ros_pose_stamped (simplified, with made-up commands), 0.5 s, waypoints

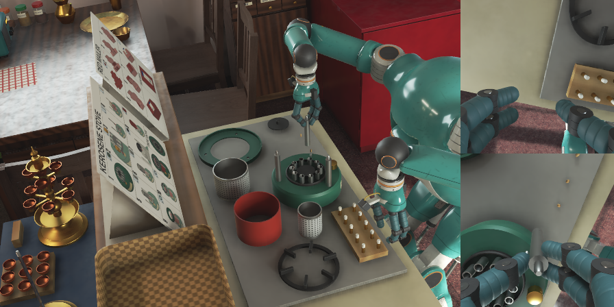R 393 -192 182, 1 0 -100, -93 -35 -1, 8, tips 0 -14 145, 12 12 147, -12 9 146. L 400 370 213, -1 0 -100, 14 -99 0, 35, tips 0 27 145, 12 -26 146, -12 -26 147. Base. Camera 929 1283 1245, -15 -79 -60, -96 26 -11
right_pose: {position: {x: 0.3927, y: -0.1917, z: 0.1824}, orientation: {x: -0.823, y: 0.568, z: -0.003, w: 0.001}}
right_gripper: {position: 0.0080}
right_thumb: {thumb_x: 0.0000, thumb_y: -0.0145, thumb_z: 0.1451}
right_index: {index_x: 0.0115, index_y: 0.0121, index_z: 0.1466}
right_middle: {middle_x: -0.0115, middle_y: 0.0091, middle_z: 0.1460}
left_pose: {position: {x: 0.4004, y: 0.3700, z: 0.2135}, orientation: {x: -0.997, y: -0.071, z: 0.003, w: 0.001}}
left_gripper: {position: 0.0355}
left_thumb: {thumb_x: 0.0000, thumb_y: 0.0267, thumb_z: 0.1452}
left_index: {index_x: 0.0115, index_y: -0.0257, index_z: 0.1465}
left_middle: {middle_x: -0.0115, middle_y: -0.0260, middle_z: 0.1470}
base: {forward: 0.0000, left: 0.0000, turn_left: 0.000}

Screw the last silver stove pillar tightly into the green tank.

right_pose: {position: {x: 0.4007, y: -0.1458, z: 0.1873}, orientation: {x: -0.955, y: 0.298, z: -0.002, w: 0.000}}
right_gripper: {position: 0.0000}
right_thumb: {thumb_x: 0.0000, thumb_y: -0.0072, thumb_z: 0.1422}
right_index: {index_x: 0.0115, index_y: 0.0050, index_z: 0.1437}
right_middle: {middle_x: -0.0115, middle_y: 0.0051, middle_z: 0.1442}
left_pose: {position: {x: 0.4004, y: 0.3700, z: 0.2138}, orientation: {x: -0.997, y: -0.071, z: 0.003, w: 0.001}}
left_gripper: {position: 0.0353}
left_thumb: {thumb_x: 0.0000, thumb_y: 0.0266, thumb_z: 0.1452}
left_index: {index_x: 0.0115, index_y: -0.0256, index_z: 0.1465}
left_middle: {middle_x: -0.0115, middle_y: -0.0261, middle_z: 0.1469}
base: {forward: 0.0001, left: -0.0002, turn_left: 0.000}
